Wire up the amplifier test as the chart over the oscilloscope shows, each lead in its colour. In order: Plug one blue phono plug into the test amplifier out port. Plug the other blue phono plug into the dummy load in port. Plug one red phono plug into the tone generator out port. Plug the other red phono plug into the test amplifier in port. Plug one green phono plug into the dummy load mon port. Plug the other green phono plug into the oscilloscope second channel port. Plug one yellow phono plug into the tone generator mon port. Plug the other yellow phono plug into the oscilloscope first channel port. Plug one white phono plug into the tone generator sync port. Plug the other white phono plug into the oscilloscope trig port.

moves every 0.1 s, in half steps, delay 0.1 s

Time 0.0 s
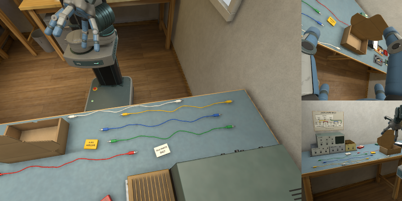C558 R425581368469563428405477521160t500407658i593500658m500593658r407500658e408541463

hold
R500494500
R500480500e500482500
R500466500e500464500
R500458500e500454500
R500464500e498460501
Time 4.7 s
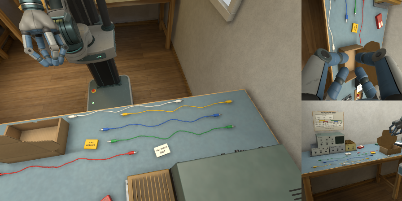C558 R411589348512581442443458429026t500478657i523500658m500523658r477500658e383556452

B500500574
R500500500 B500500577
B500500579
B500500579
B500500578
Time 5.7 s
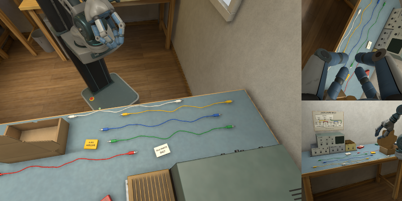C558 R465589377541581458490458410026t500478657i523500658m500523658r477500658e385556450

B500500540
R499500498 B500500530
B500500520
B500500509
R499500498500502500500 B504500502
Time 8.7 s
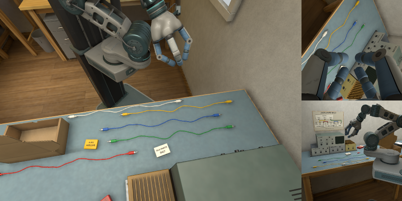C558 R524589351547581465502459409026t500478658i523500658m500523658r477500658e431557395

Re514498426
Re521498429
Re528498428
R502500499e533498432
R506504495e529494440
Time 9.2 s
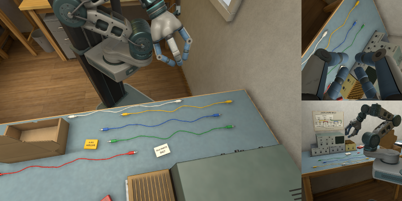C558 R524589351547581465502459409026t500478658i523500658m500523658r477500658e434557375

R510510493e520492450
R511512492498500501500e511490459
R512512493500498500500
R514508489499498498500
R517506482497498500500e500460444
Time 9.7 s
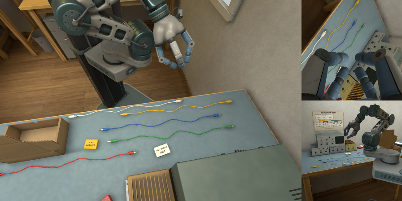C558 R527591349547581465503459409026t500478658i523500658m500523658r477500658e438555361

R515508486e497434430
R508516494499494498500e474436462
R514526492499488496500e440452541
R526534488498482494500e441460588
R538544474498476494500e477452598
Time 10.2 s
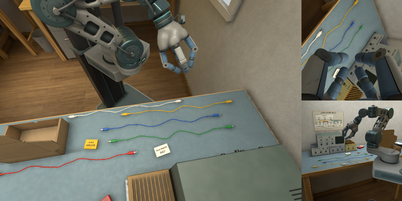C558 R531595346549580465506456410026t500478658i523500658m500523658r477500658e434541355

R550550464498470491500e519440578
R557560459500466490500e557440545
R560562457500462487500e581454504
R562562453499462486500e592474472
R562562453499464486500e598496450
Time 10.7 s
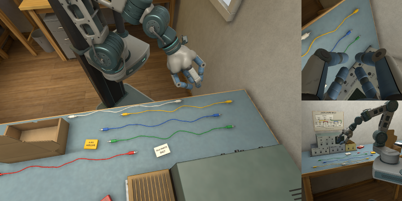C558 R542607339559577475524454415026t500478658i523500658m500523658r477500658e442528369

R562560453497464487500
R564560451497464487500
R559554452499466488500
R554550456499470488500
R548544461500474490500
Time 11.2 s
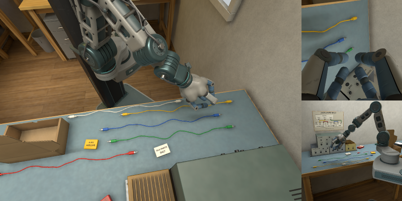C558 R560625327572569498547449427026t500478658i523500658m500523658r477500658e467532352

R542538466500480490500
R535532470500486493500
R530526477499492496500
R523520485499496498500
R516514488
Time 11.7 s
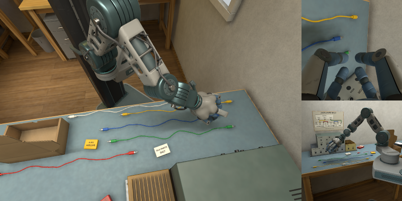C558 R571634319576565510555446436026t500478658i523500658m500523658r477500658e479543337

R508508491
hold
hold
hold
R504504505
R509510508
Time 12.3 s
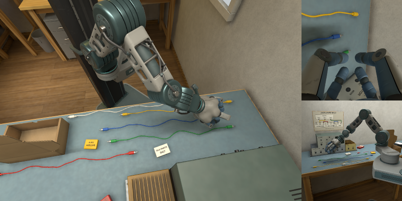C558 R573637318576565510555446436026t500478658i523500658m500523658r477500658e481545335

R515516516500498500500
R519522521
R522528526
R526534531
R527536529
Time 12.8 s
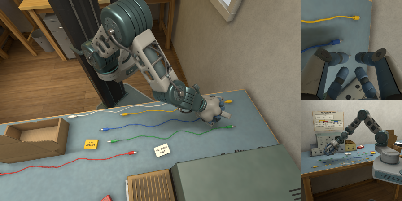C558 R577641322576564511555446437026t500478658i523500658m500523658r477500658e486547336

R525534526
R520532523
R515532519
R513534513
R509536508
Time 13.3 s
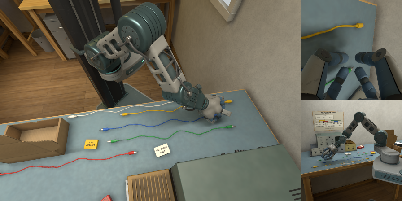C558 R583650329576564511555446437026t500478658i523500658m500523658r477500658e495552337

R504534505
R501528502
R498520501
R500512500
hold
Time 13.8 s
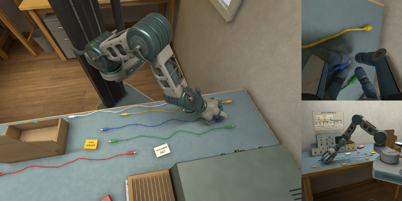C558 R584658330576564511555446437026t500478657i523500658m500523658r478500657e499557335

hold
Rt500500501i499500499m500499499
Rt500506497i489500495m500489495r510500495
Rt500513494i479500489m500479489r520500490
Rt500516491i474500485m500474485r526500485
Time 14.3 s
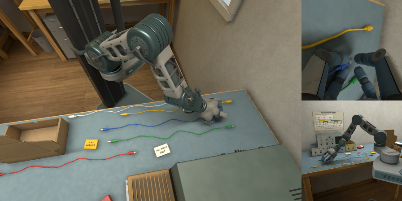C558 R584659330576564511555446437018t500481656i518500655m500518655r481500656e499558335

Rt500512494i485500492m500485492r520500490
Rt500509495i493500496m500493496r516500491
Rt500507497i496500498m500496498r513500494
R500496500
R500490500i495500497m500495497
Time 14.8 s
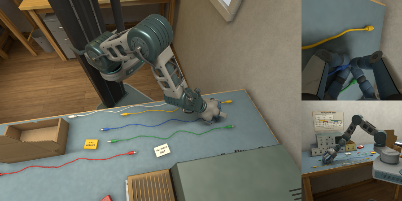C558 R584659330576565511555446437009t500482656i510500652m500510652r482500656e499558335

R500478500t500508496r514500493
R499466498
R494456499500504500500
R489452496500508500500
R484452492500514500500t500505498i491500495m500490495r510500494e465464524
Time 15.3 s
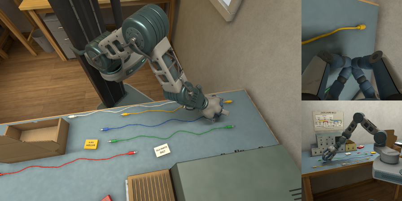C558 R583651329576564509554446436004t500487653i510500652m500511652r489500653e496553337

R476456488500518500500t500495505i507500506m500507506r493500505
R481472492500514500500t500498502i500500501m500500501r501500500
Rt500494503i508500504m500507504r493500504
Rt500498501i504500502m500504502r496500502
Rr495500503
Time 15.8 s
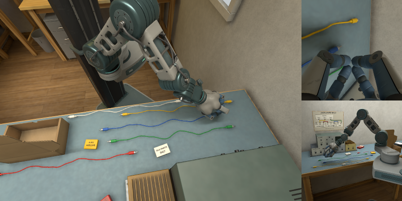C558 R580644327576565502547446431012t500483656i514500655m500514655r486500655e490545342

Rt500500501
R501502502t500495501i506500501m500506501r494500501
R505506504500498500500t500495500
R508512507500496500500
R510520507500494500500
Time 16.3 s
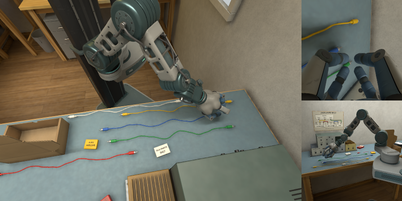C558 R580645328576565503548446431024t500478657i521500657m500521658r479500658e490546342

R512526509500490500500
R510530507500490500500
R508532507500490500500
R508534507502492499500
R505532504502494499500
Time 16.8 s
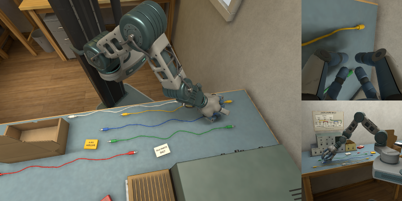C558 R583652330576565509554446435026t500477657i523500658m500523658r478500658e495552339

R501528502
R500524500
R501518502
R501512502
hold
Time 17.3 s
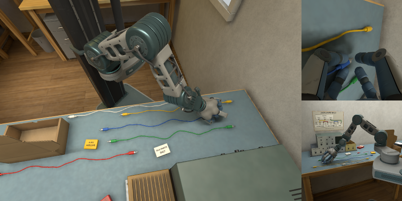C558 R584658331576564511554446436026t500478657i523500658m500523658r478500657e498557336

hold
Rt500499501
Ri498500499m500498499r501500500
Rt500508496i486500493m500485493r513500494
Rt500515492i475500486m500474486r524500487
Rt500517490i473500484m500473483r527500483
Rt500510495i490500495m500490495r517500491
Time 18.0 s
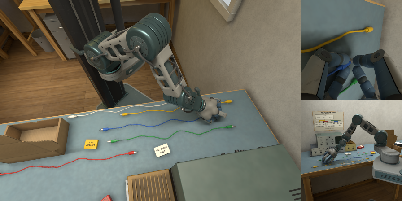C558 R584659331576564511555446436011t500481655i512500652m500511653r482500656e499558336

Rt500507497i496500498m500496498r513500493
Rt500508496i493500496m500494496r515500492
Rt500509496m500493496
hold
Ri493500496
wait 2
R500492500
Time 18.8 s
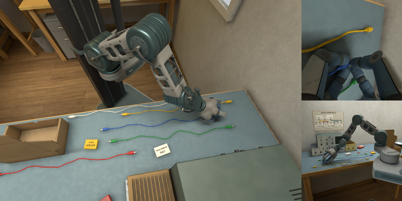C558 R584659331576564511554446436009t500481655i510500652m500510652r483500655e499558336

R500482500
R497468500
R496458498500502500500
R491450494500506500500
R484448492500512500500
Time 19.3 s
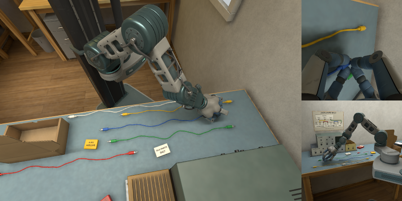C558 R583651330576564510554446435009t500481655i510500652m500510652r483500655e496553337

R476452488500520500500
R468458484500526500500
R463464481500532500500
R455470477498536501500t500510495i491500495m500491495r517500491
R451476475498538501500t500513493i487500492m500487492r521500488
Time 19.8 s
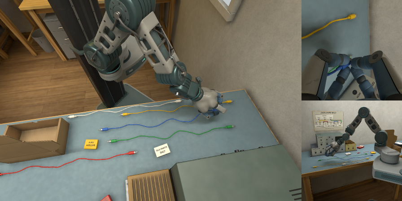C558 R576641327577564495541446426009t500481655i510500652m500510652r483500655e487542345

R449482473500540500500t500515492i484500490m500484490r524500485
R447486470500542500500t500518491i480500487m500481487r528500482
R445490471498540501500t500520488i477500483m500478483r531500478
R445494471498540501500t500522486i475500480m500475480r534500475e484488532
R447498470500540500500t500521487i475500481m500476481e485496527
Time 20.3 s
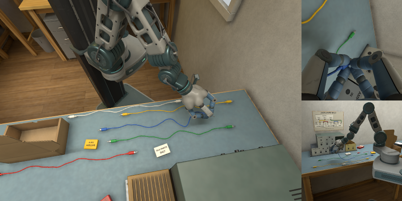C558 R561636318569564467510446417007t500482655i509500651m500508651r484500655e481533355

R443498468500542500500i476500482r533500476e494500525
R446500468500542500500t500521487i475500481m500475481r534500475e497502522
R449500469498542501500e496506521
R447502467498540501500e502512516
R449504466500540500500e508510511
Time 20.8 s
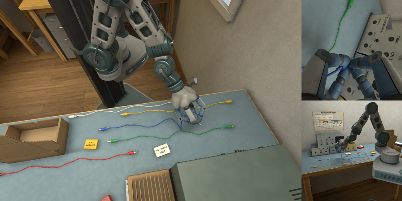C558 R548636310555564446482446418007t500482654i509500651m500508651r484500655e478533361

R450506465500540500500e516512508
R452510464500540503500e524514505
R454510462498540501500e524514502
R458512462500538500500t500519489i478500484m500479484r530500479e525516496
R464514462500534500500t500518490i479500485m500480485r529500480e527516492
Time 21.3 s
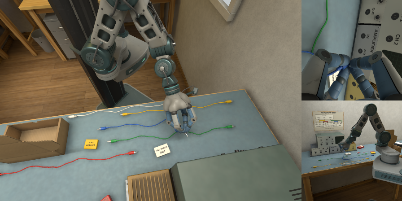C558 R533638299530564429452446431007t500482654i509500651m500508651r484500655e482536362

R467518460500530500500t500516491i483500488m500483488r526500483e532516486
R472522456500524500500t500510495i490500494m500490494r518500489e534518479
R478528454500516500500t500508497i494500497m500494497r514500493
R485530454500508500500
R491528459r515500492
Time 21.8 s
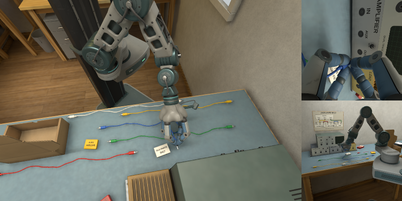C558 R525643288514564425438446442009t500481655i510500652m500509652r483500655e489541358

R499526466t500511494i489500493m500489493r519500489
R503520478500500500500t500513493i486500491m500486491r522500487
R502514486t500508496i493500496m500494496r514500492
R502506493i495500497m500495497r513500493
hold
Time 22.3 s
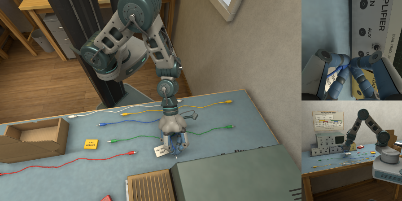C558 R524649281513564425438446443009t500481655i510500652m500509652r483500656e493546352

Ri494500497
hold
hold
hold
hold
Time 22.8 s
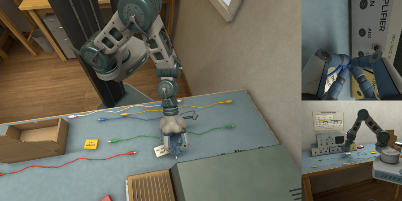C558 R525649281514564425438446443009t500481655i511500652m500510652r483500656e493546351

hold
hold
hold
hold
hold
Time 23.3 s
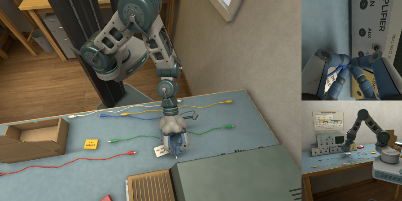C558 R525649281514564425438446443009t500481655i511500653m500510652r483500656e493546351

hold
hold
hold
hold
hold
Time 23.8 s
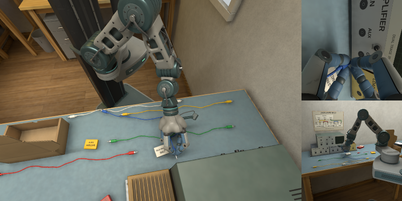C558 R525649281514564425438446443009t500481655i511500653m500510652r483500656e493546351

hold
hold
hold
hold
hold
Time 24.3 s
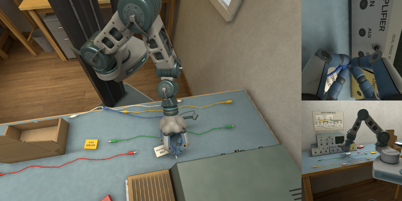C558 R525649281514564425438446443009t500481655i511500653m500510652r483500656e493546351

hold
hold
hold
hold
hold
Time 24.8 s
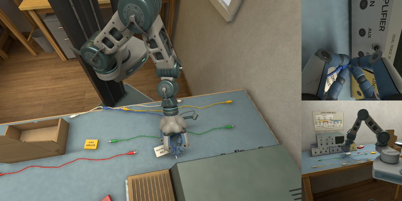C558 R525649281514564425438446443009t500481655i511500652m500510652r483500656e493546351

hold
hold
hold
hold
hold
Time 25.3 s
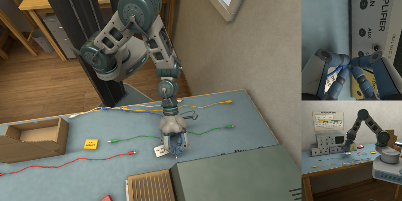C558 R525649281514564425438446443009t500481655i511500653m500510652r483500656e493546351

hold
hold
R501500492500502500500
R503500480
R503500475500502500500
R502500476500504500500
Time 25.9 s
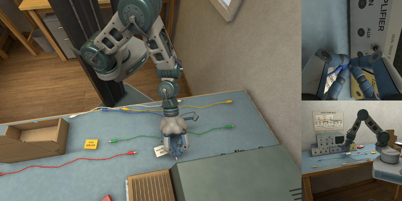C558 R525649279513564425438446443009t500481655i511500653m500510652r483500656e493546350

R501502482
R503500485500502500500
R500500487500502500500
R500500490
R501500492
